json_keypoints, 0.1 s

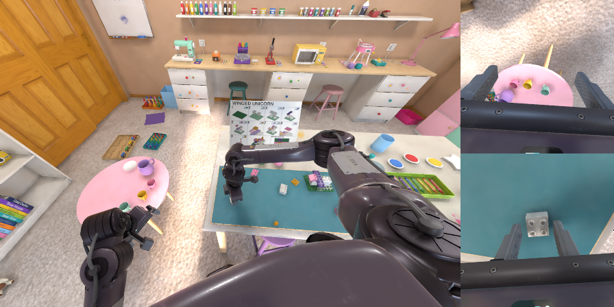R 428 -171 43, 0 0 -100, -99 15 0, 44. L 395 186 157, 27 -3 -96, -56 81 -18, 110. Base. Head -22 48. Camera 127 -30 731, 62 -25 -75, -38 -93 0
{"right": {"points": [428.4, -171.0, 163.1, 460.4, -175.6, 43.1, 396.6, -166.1, 43.1]}, "left": {"points": [362.1, 189.9, 272.6, 358.8, 238.9, 145.3, 431.0, 133.4, 169.2]}, "base": [0.0, 0.0, 0.000], "head": [-0.386, 0.838]}

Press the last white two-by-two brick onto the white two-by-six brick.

{"right": {"points": [428.5, -171.0, 151.5, 460.7, -175.4, 31.6, 396.9, -165.9, 31.5]}, "left": {"points": [362.3, 189.8, 272.6, 358.9, 238.8, 145.3, 431.1, 133.4, 169.1]}, "head": [-0.388, 0.839]}
